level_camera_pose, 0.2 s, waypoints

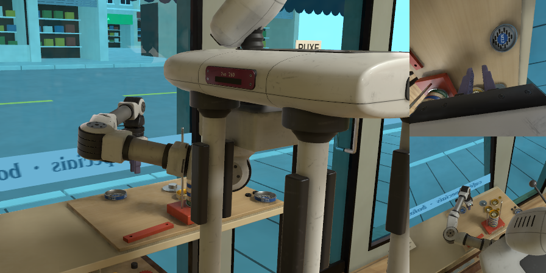R -240 443 1479, 0 100 -1, -58 1 81, 20. Base. Camera 583, 0 21 98, 100 -1 0
R440611620500600499442501581020 B500500500

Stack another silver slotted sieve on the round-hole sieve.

R430620623500600500442500581020
